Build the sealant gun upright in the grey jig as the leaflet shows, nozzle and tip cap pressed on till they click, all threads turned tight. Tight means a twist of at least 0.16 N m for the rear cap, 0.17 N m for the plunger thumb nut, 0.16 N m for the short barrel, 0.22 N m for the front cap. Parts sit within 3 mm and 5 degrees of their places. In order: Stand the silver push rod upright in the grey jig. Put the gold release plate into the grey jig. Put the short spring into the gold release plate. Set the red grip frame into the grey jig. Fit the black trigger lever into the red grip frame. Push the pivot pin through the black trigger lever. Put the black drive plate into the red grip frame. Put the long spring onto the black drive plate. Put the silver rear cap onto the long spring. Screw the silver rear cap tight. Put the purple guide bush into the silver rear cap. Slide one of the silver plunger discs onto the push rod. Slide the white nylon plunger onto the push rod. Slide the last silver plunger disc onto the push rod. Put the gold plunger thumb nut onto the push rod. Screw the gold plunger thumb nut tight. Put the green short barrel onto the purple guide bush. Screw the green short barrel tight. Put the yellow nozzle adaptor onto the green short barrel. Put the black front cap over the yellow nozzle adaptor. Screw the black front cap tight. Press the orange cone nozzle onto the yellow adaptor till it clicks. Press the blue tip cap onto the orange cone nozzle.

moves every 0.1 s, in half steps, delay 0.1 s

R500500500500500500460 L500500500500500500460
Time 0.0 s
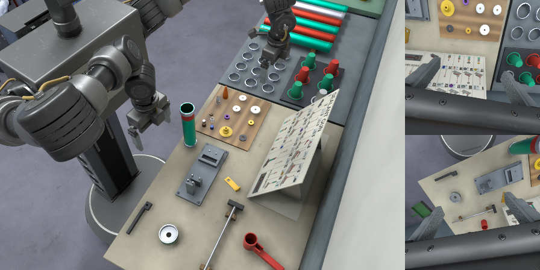C554 R459691384500600500559500581110e440603328 L555705460500600500559500581110e531621514

R501506496506522501460 L501506496504522499460
R506516491515556505460 L502516491508558498460
R513526483522584510460 L503524485514584497460
R518532476525596512460 L506528480516596497460e513486449
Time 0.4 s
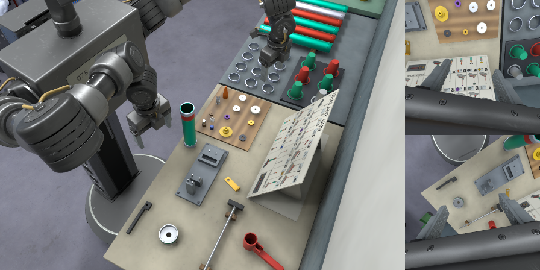C554 R460693384499600507577497564085e439606324 L555707459501600503577497564069e532621512

R519538474525600515460 L506528480516600499463
R521542473524600518467 L505526483516600501500
R525546471523600522500e473572436 L503526485519600502500
R530550468521600524500 L505528485519602504500
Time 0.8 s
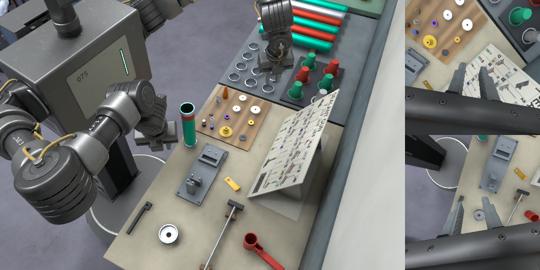C554 R464701378498597525600502499030e436621309 L556713455507599512600493499024e535619501

R534554463519600527500 L507528484522600508500e509496443
R535558461520600529500 L507526482522598510500e510506447
R539562458521600533500 L507526482523600512500e513516451
R539566458519598535500 L505526483523598514500
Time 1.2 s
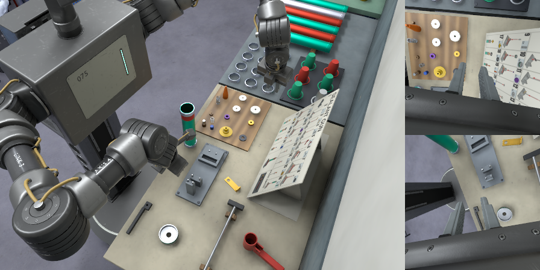C554 R471713371502592539573526437030e431636299 L558718452513597520575504434024e537619490

R543568457517598537500 L505526485525598514500
R545572457518598539500 L505526485525598515500
R546572454518598539500 L505528483526598517500
R548572454518596541500 L507526482528598517500e505518454
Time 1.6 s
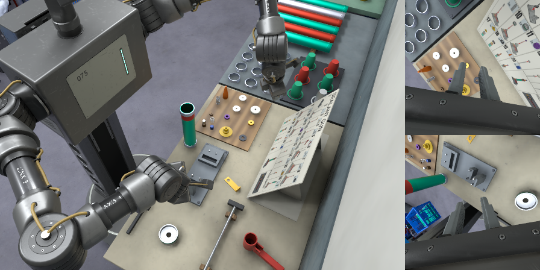C554 R481729361508587548498549413030e425656293 L559725448519594527506526404024e540622477

R550572454518596541500 L507526482530596519500e506522456
R550574454517598544500 L507526482530596521500e501516453
R551572456517596546500 L505526483531594523500
R551572456517596546500 L505526483533596522500e503524461
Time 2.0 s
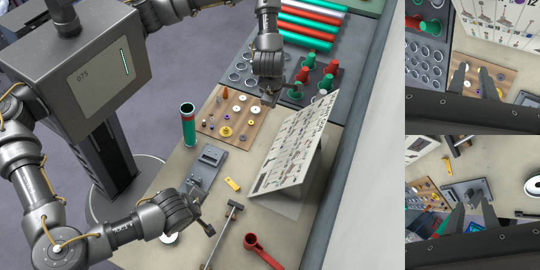C554 R490742353514585551438548438030e425667293 L560730445525592531449540424024e540626470

R551570458517596546500 L505526483533594522500e503528465
R551570460515596546500 L507528482533594524500e501524463
R552566464515594546500 L507526482536594526500
R548562466513590544500 L507524482537592525500e499526465
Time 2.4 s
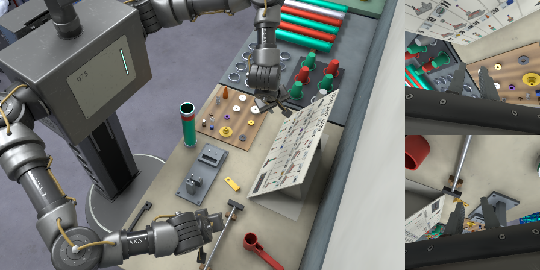C554 R501757344520585549403524499030e427679297 L561735441531589533409539483024e541630462

R538548474511574535500 L505526483537592525500e500530469
R527532483506552523500 L505526483538592527500
R517516491502528512500 L505524483537588525500e496520466
R506506497501510506500 L503522483537582523500e500528478
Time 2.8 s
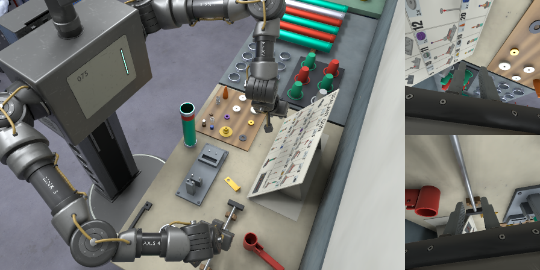C554 R508766339523586545410501544030e433686304 L563740438537586534415517549024e540635455

L502518487528562517500
hold
L502502500502508502500
hold
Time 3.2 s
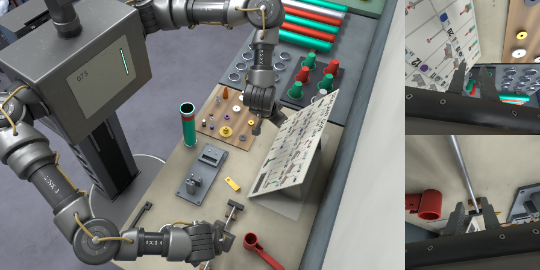C554 R508766339522587545411499546030e434686306 L563743436541585534436500577024e540639451

hold
R502500500500502498500
R504500499
hold
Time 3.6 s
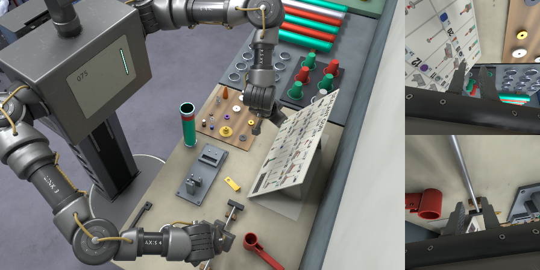C554 R508766339523587544411500546030e434686305 L563743436541585534436500577024e540639451

hold
hold
R496500501500498500500
R493500503500496500500
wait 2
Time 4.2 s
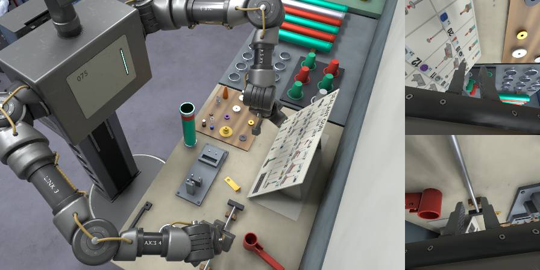C554 R508766339523586545411500545030e433686305 L563743436541585534436500577024e540639451

hold
R504500497500502502500
R505498495500504502500
R506498497
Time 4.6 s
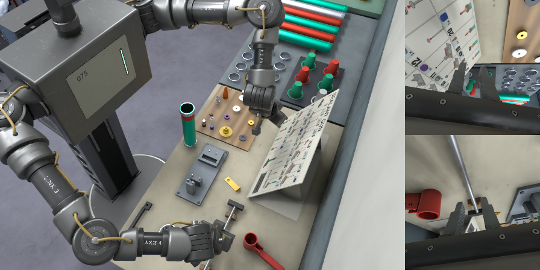C554 R508766339523587545411500546030e434686305 L563743436541585534436500577024e540639451

hold
hold
hold
R496500503500498498500
R493500503500496498500
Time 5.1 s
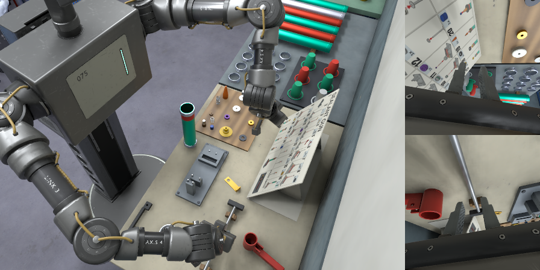C554 R508766339523587544411500546030e434686306 L563743436541585534436500577024e540639451

hold
hold
hold
R505528505
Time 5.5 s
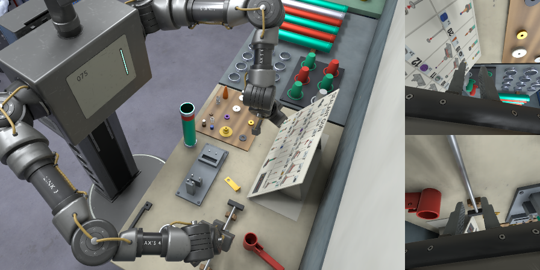C554 R508766339523586545411500545030e433686305 L563743436541585534436500577024e540639451

R510554510500502500500
R511566514
R510552510 L500500500
R505530507
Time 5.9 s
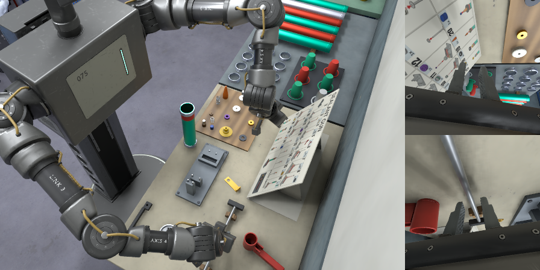C554 R510777341523586545411500545030e437692311 L563743436541585534436500577024e540639451

hold
hold
R498500498498500500470
hold
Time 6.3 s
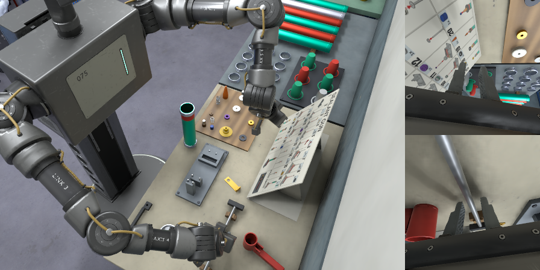C554 R510778342523587545411500546030e437693312 L563743436541585534436500577024e540639451

R500500500
hold
hold
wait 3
R500472500
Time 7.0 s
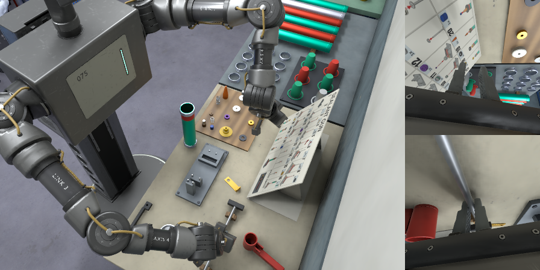C554 R510778341523587544411500546009e437693312 L563743436541585534436500577024e540639451

R501444504500498498500
R510430520493482485500
R519436543484464469500
R525440568476444452500e490476478
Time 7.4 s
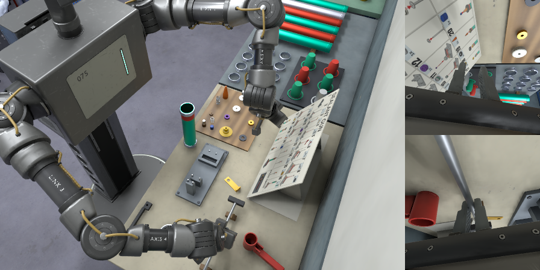C554 R511769344525587543408508538009e435688307 L563743436541585534436500577024e540639451

R529438586470432441500e495476483
R525440597467428435500e498480488
R519440600467428435500
R509444602469428435500
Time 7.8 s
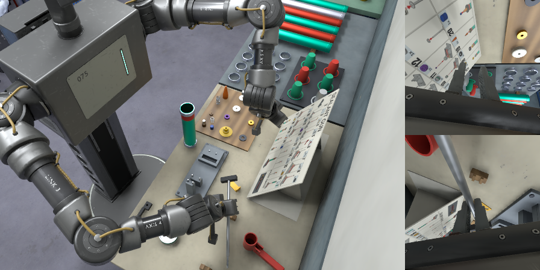C554 R516758359539583540410544496009e435684305 L563743436541585534436500577024e540639451

R505446601469428437500
R497452600468428437500
R493456599467426435500
R486464596468426437500
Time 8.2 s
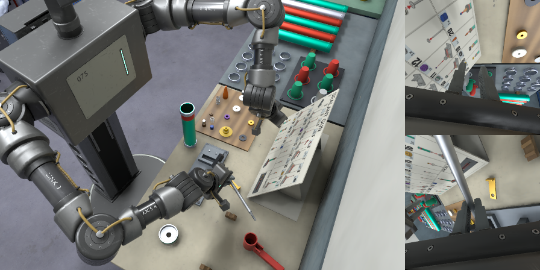C554 R517747379552572545453569445009e436682306 L563743436541585534436500577024e540639451

R479468594469426437500
R474474588469428435500e512500512
R467482582467428435500
R463488572468426437500
